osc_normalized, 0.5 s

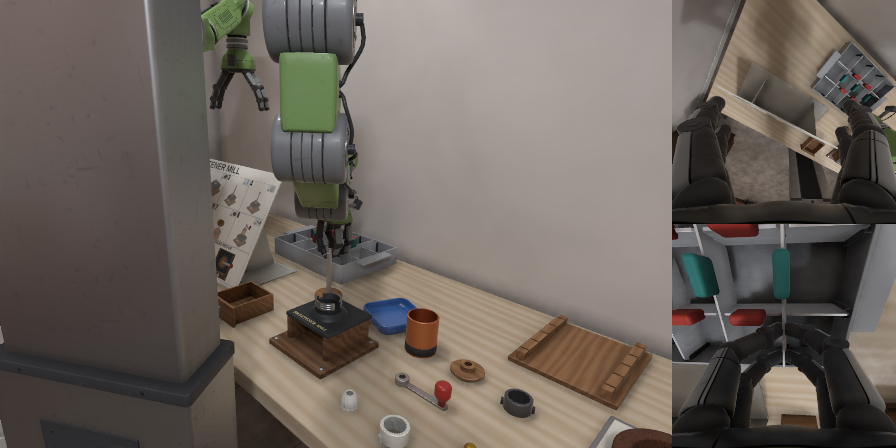R 540 -121 55, 4 5 -100, -55 -84 -6, 0, tips 18 -6 145, 18 6 145, -18 6 145, -18 -6 145. L 689 199 415, 0 0 -100, 0 -100 0, 126, tips 18 74 147, 18 -74 147, -18 -74 147, -18 74 147. Base. Camera -523 -378 475, 93 22 -30, 24 -97 2

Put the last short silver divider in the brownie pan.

[-0.003, -0.003, -0.064, 0.000, 0.000, 0.000, 1.00, 0.000, 0.000, 0.000, 0.000, 0.000, 0.000, 0.000, 0.000, 0.000, 0.000, 0.000, 0.000, 0.000, 0.000, 0.000, 0.000, 0.000, 0.000, -1.00, 0.000, 0.000, 0.000, 0.000, 0.000, 0.000, 0.000, 0.000, 0.000, 0.000, 0.000, 0.000, 0.000, 0.000, 0.000]
